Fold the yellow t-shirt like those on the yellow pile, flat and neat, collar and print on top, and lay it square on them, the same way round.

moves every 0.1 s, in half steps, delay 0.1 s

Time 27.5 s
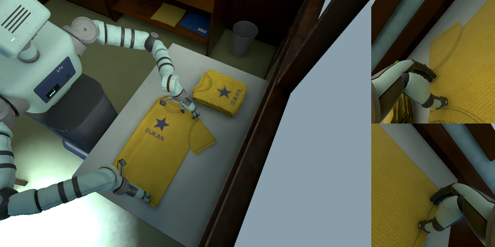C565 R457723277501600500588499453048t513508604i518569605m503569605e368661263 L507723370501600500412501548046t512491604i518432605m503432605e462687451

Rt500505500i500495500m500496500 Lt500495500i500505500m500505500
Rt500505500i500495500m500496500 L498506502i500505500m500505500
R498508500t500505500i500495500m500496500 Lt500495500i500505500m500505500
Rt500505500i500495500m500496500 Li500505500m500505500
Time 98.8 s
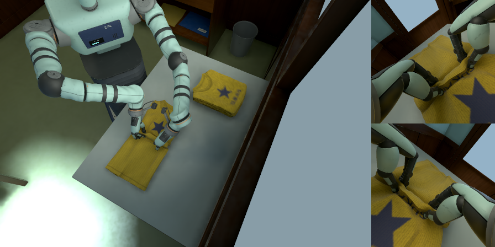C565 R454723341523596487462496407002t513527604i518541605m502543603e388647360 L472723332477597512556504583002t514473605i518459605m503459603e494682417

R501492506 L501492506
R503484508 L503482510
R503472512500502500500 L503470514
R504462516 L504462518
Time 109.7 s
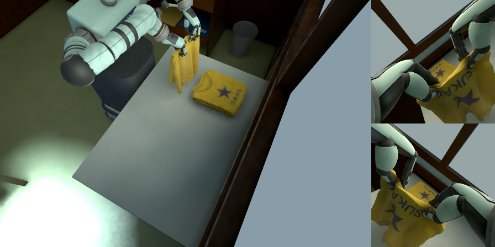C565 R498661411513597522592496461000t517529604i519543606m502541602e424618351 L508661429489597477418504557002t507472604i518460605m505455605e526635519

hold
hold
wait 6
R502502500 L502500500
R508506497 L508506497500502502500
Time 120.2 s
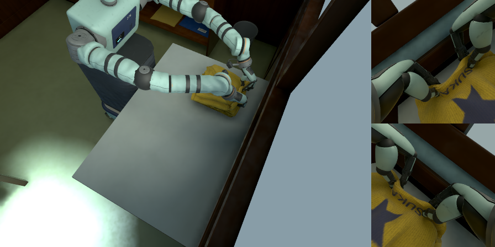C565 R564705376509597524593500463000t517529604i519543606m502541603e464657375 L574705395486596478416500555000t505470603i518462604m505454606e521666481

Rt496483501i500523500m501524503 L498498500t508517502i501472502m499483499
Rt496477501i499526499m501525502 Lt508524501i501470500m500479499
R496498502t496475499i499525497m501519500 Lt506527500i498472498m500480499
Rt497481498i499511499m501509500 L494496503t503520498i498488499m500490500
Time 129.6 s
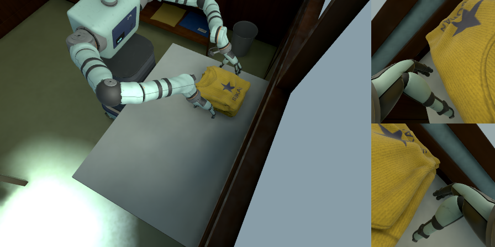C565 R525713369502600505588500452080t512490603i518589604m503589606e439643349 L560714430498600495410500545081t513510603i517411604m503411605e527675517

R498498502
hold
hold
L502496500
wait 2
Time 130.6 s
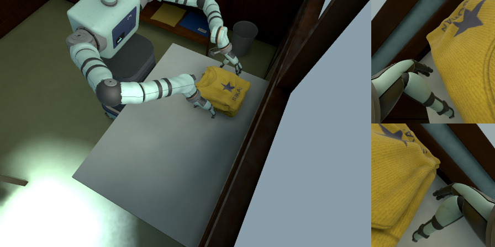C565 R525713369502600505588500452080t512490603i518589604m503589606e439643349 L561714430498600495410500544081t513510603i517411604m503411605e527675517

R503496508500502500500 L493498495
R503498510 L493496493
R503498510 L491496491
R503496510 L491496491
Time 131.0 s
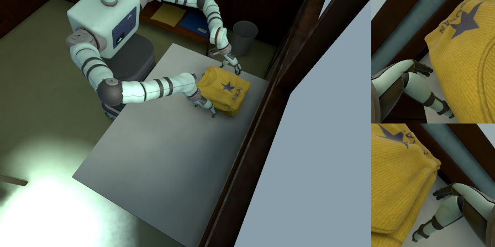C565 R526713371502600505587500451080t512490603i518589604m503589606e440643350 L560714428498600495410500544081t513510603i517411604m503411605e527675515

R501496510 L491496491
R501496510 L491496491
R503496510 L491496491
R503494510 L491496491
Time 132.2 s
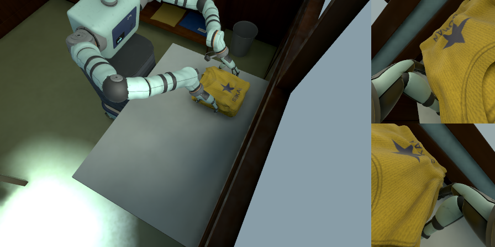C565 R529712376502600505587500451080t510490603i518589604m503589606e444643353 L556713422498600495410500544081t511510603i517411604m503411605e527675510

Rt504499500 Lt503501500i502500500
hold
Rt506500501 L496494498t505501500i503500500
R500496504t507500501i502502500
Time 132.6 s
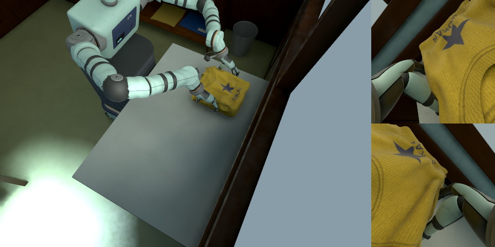C565 R529711377502600505587500451080t509489603i516588604m503589606e444642353 L555712422498600495410500544081t510511603i516411604m503411605e527675509

Ri503502500 Lt506500500i503500500
Rt508500501
Lt506500500
Rt509500500i503502499 Li503501500
Lt506501500
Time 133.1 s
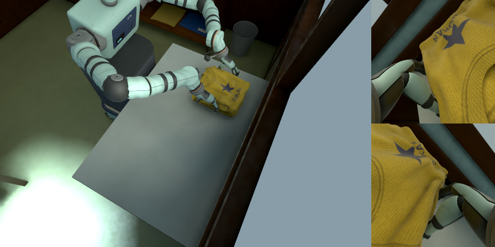C565 R529711377502600505587500451080t510489603i517588605m503589606e444642353 L555712422497600495410500544081t511510603i517411604m503411605e527674509

Rt509501501i502503499
Rt509501501i502504499 Lt507500500
hold
Rt510501501i502504499 Lt507500500
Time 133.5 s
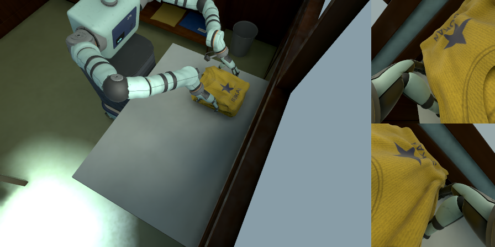C565 R529711377502600505587500451080t511489603i518589604m503589606e444642353 L555712422497600495410500544081t512511603i518411604m503411605e527674509

Lt507500500i502503501
Rt511501501i501502499 Li502505502
Lt508499500i502506502
Li502507502
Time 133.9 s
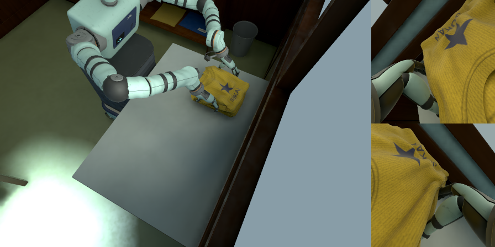C565 R529712377502600505588500452080t511489603i519589604m503589606e444642353 L555712422498600495410500544081t512510603i518412604m503411605e527674509

Rt511502501i500503499 Lt507499500i501507502
Rt511501501 Lt508498500i501506502
R501496506t512501500i500504498 Lt510497500i501506501
R501498508 L496498500t507497500
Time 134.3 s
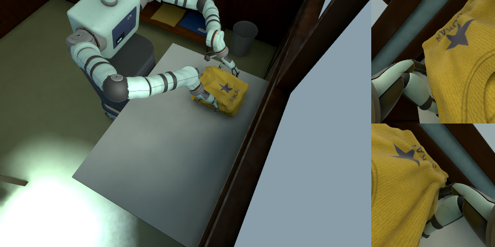C565 R529711377502600505588500452080t512490603i518590604m503589606e444642353 L555712422498600495410500544081t513510603i518417606m503411605e527674509

Ri500502499 L496500502t506497500
R501500508 Lt503498500
L498500500t504499500i500502501
R501502506 L498502500t504499500
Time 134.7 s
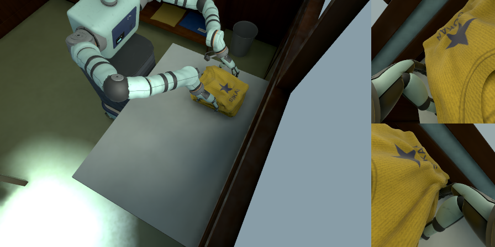C565 R529712377502600505588500452080t513489603i518589604m503589606e444643353 L555712422498600495410500544079t512507603i518420606m503411605e527675510

R498500504 L496502500t502499500
R498498502 L496502502t506500500i500502500
R498498500 L498500504
R498496498i500501500 L500498504i500500499
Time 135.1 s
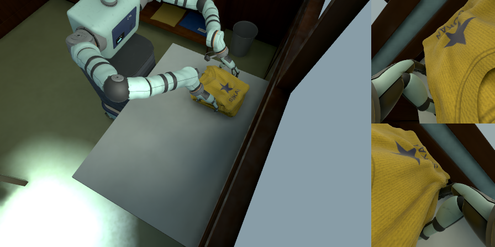C565 R529713377502600505588500452080t514488603i518589604m503589606e444643353 L556713423498600495410500544077t510505603i518421607m503411605e527675510

R495496494t508502501 L501496506i500498500
R493496493i499500500 L501496510t505501500i500492499
R491496491t504501500i500499500 L501496512t502500500i500491498
R491496489500502500500t501501499 L503496512t504501500i500493498
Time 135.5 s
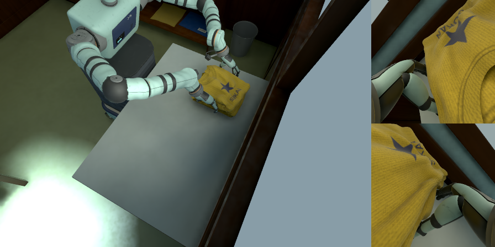C565 R528713376502600505587500452080t520490604i517590604m503589606e443643352 L557713424498600495410500544080t515506603i518416606m503411605e527675511

R491496489t496500500 L503496510t502502501
R493498491t493498500i500501500 L503498508t500504501
R495498494t493498500 Lt499503500
L498496502t497502500
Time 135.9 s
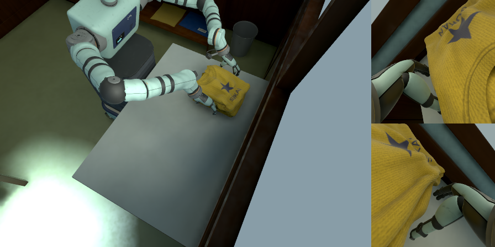C565 R527713373502600505587500451080t516490603i518590604m503589606e442643351 L558713426498600495410500544081t516509604i518412605m503411605e527675513

Lt497501500
Rt499500500
hold
hold
R498496502 L498496500
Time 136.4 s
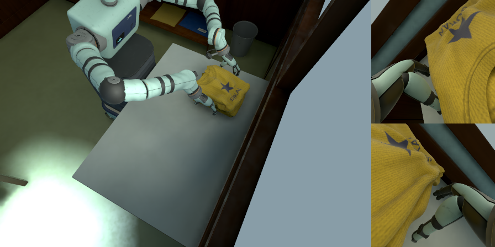C565 R527713373502600505587500451080t513489603i518589604m503589606e442643351 L557713426498600495410500544081t513511603i518412605m503411605e527675513

R498494502 L496494500
R498492504 L496490500
R498490504 L496488498
R499490506 L496488496
R499490506500502500500 L494488497
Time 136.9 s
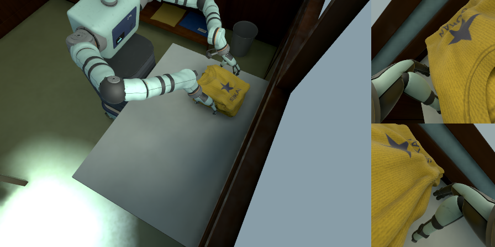C565 R527712374502600505587500451080t513489603i518589604m503589606e442642351 L557712426498600495410500544081t513511603i518412605m503411605e527674513

R499490508 L494488497e501490492
R499490508 L494490497
R501490506 L494490497
R501492506 L493492495
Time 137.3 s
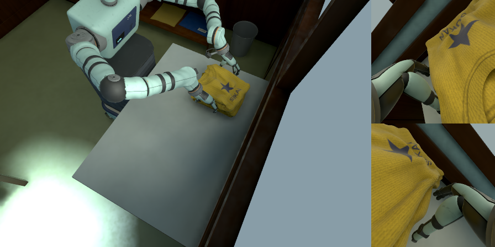C565 R527710375502600505587500450080t513489603i518589604m503589606e442641352 L556710425498600495410500544081t513511603i518412605m503411605e527672512

R501494508 L495492492
R501496510 L493494495
R501496510 L493496495
R501494510 L493496493
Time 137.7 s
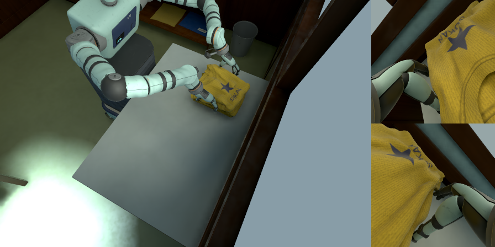C565 R528709377502600505587500450080t513489603i518589604m503589606e443641353 L555709423498600495410500544081t513510603i518412605m503411605e527672511

R501496508 L493496493
R501496506 L493496495
R501496506 L493496495
hold
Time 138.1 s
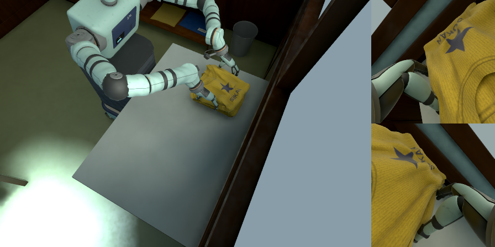C565 R529709378502600505587500450080t512489603i518589604m503589606e444641354 L555709422498600495410500544081t511510603i518412605m503411605e527672509

Lt503500500
Rt503500500 Lt504501500i501498499
Lt505501500
Rt504500500
Ri501499500 Lt505500500i502497499
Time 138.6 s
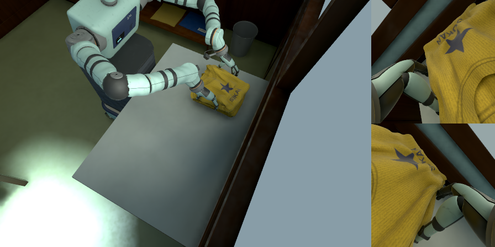C565 R529709379502600505587500450080t511489603i517589604m503589606e444641354 L554709422498600495410500544081t511511603i517413605m503411605e527672509

Rt505500500 L496496498500500500500t505500500
Lt506500500i502496499
R498498502t505501501
hold
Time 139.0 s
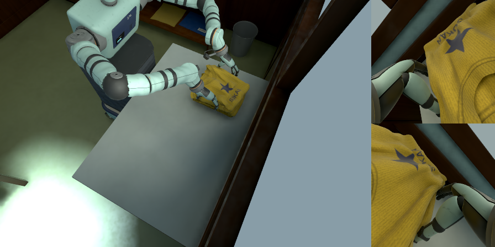C565 R529709379502600505587500450080t512489603i518589604m503589606e444641354 L554709422498600496410500544081t511511603i518410604m503411605e527672509

L498498498500500500500
Rt505502500i501500500 Lt506500501
hold
hold
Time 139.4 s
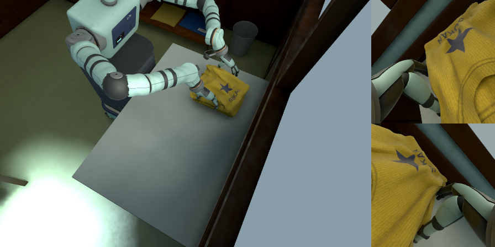C565 R529709379502600505587500450080t512489603i518589604m503589606e445641354 L554709422498600496410500545081t513511603i518409604m503411605e527672509

Rt505501501i501500500 Lt505499500i500501500
hold
Rt505501500i501499500
Rt503502500i500498501 Lt503499500
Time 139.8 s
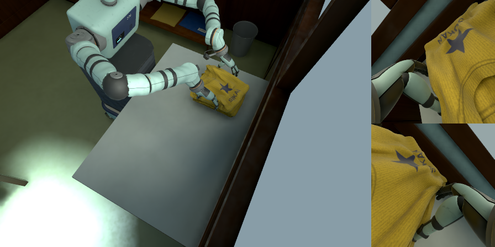C565 R529709379502600505587501450080t514489603i519589604m503589606e445641354 L554709421498600496410500544081t516511603i518410603m503411605e527672509

Ri500497501 Lt501499500i500501501
Ri499495501
R498498500t502503500i499495501 L498496502t499499500i499502501
R498498498i499495501 L498496504
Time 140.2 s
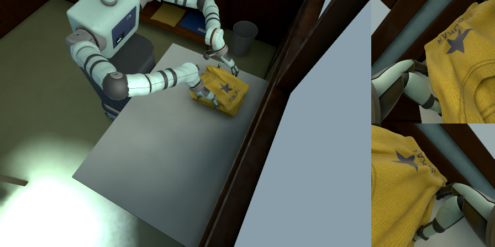C565 R529709379502600505587501450080t514490603i518585605m503589606e445641354 L554709421498600496410500544081t517510603i518410604m503411605e527672509

R498498498t502503500i500496501 L500496504t498500499
R498496498t503503500i500496501 L501494506t498501500
R496494496i500496501 L501492506t497501501
R496490496i499496501 L500490504i500499500
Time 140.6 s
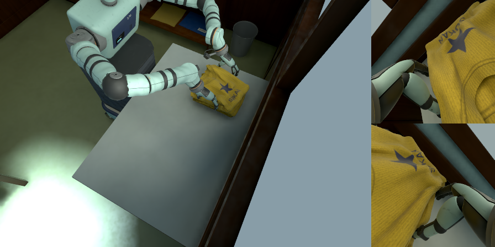C565 R529709378502600505587500450080t516492603i518581606m503589606e444641354 L555709422498600496410500544081t514511603i517411604m503411605e527672509

R496486496t501500500i500505499 L500486504
R496486496t498497501i500509498 L499484506
R496482496t497497501 L499486506
R496480498t496497500 L500486504
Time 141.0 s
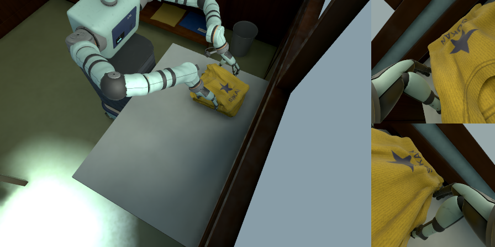C565 R528706377502600505587500450080t517491603i518586605m503589606e443639353 L555706423498600496410500544081t513511603i517412604m503411605e528671510

R496480498t497499500i500502500 L500486504
R496480498 L498490504
L498494502
hold
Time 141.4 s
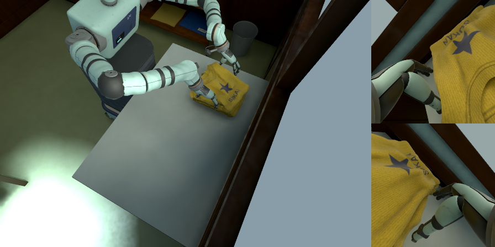C565 R528703377502600505587500450080t513489603i518588605m503589606e442637353 L555705424498600496410500544081t513511603i517412604m503411605e528670511

hold
hold
R498496500
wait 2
L496494502
L496490504
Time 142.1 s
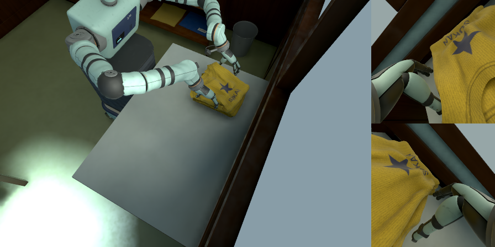C565 R528703377502600505587500450080t513489603i518587605m503589606e442637353 L555705424498600496410500544081t513510603i517412604m503411605e528670511

L499486506
L499482506
L497480508
L497478508
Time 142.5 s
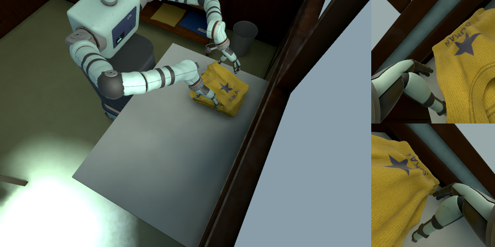C565 R528703377502600505587500450080t513489603i518587605m503589606e442637353 L555702425498600496410500544081t513510603i517412604m503411605e528668512

L499476508
L499478506
L498482504
L498486504
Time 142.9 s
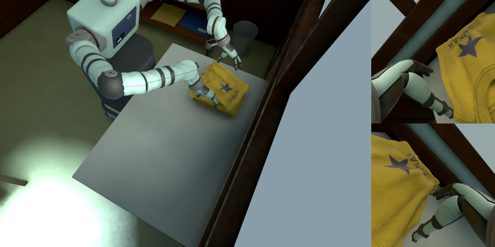C565 R528703377502600505587500450080t513489603i518587605m503589606e442637353 L555698426498600495410500544081t513510603i517412604m503411605e528666513

hold
hold
hold
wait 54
R498494502500498498500t500501500i500498500m500499499 L490494503500502498500
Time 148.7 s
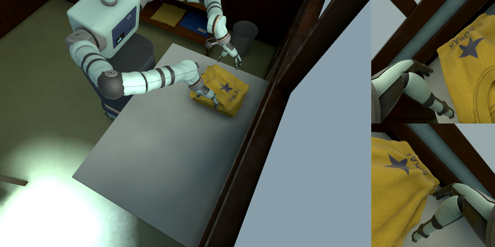C565 R528703377502600505587500450080t513489603i518587605m503589606e442637353 L555697427498600496410500544081t513510603i517412604m503411605e528665513

R496488502500496498500t500507501i500493500m500493499 L485490506498504496500
R492482503500496498500t500512501i500489500m500488500 L477488507497506494500
R492478505500494496500t500515500i500491499m500487500 L469488509497508492500
R491476509500492496500t499512500i500491499m500488500 L459488512497510490500
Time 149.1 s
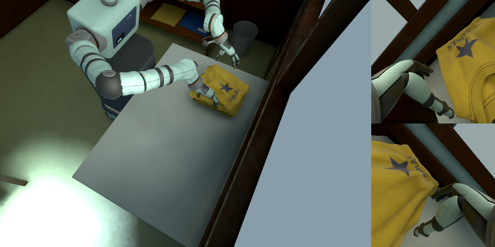C565 R527700377504600505588499453067t513499605i517577606m503580605e441636352 L552696428501600494412504547081t513510603i517412604m503411605e528665515

R489476511500490496500t499512500i500488500m500488500 L453488513497512488500
R487480513500488496500t500513500i500487500m500488500 L451492511497512486500
R488482515502488496500t500506500i500495500m500493500 L451496511497512486500
R488486519501488494500t500504500i500495500m500495500 L451498509495510488500
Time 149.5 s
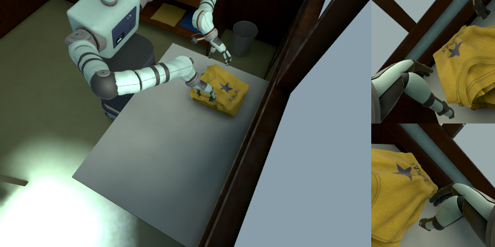C565 R525696380507600505592496460037t513514604i517563605m503565605e438635351 L542694430511599491417514555081t513510603i517412604m503411605e528666520

R488488521501490494500t500503500m500497500 L451502509493508491500
R489490525503490494500t501509498i500493499m500497499 L449508509493508491500
R489492527503488494500t500501500i500499500m500499500 L449510507493508489500
R489494527501488494500t500506499i500496499m500497499 L450512505493506489500
